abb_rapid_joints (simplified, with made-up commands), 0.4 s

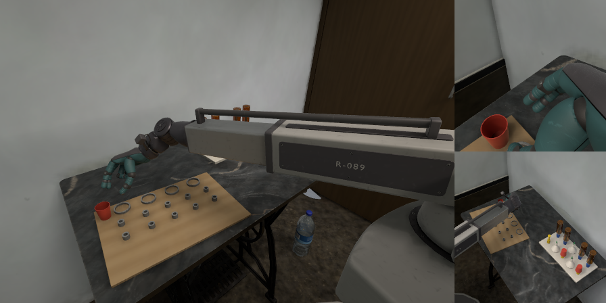R joints -32 82 209 48 -52 -14, 628 538 79, -41 50 -76, 78 63 0, 50, tips 15 15 122, 23 81 123, 6 80 123, -8 31 79, -18 32 70. Torso joints 561. Base. Camera -5 488 499, 78 -40 -48, -45 -89 1
MoveAbsJ [-31.6,81.8,209.0,48.2,-52.4,-13.5], v10, fine, tool0;
g_MoveTo 50.3;
Set_thumb [15.1,15.0,121.9];
Set_index [23.5,80.6,123.2];
Set_middle [6.2,79.9,122.9];
Set_ring [-8.4,31.1,78.6];
Set_little [-18.0,32.0,70.2];
Set_torso [561.0];
Set_base [0.0,0.0,0.0];

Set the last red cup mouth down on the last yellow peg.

MoveAbsJ [-32.3,81.1,208.9,49.8,-51.4,-14.2], v20, fine, tool0;
Set_thumb [15.3,14.8,121.7];
Set_index [23.4,80.5,123.2];
Set_middle [6.2,80.0,122.8];
Set_ring [-8.4,31.0,78.2];
Set_little [-17.9,32.4,71.0];
Set_base [-0.1,0.0,0.0];
